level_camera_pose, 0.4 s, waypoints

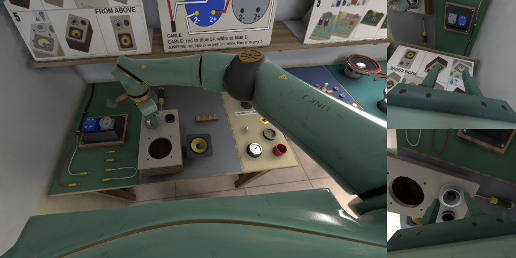R -164 457 317, 0 100 1, -59 0 80, 59. L -464 124 414, 9 97 24, -99 11 -6, 53. Base. Head -5 59. Camera 596, 0 86 51, 100 0 0
R459614329500600501441500580059 L384531353509597524401511494053 B500500500 E500500

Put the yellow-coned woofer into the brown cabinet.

R473608324500600501457500590110
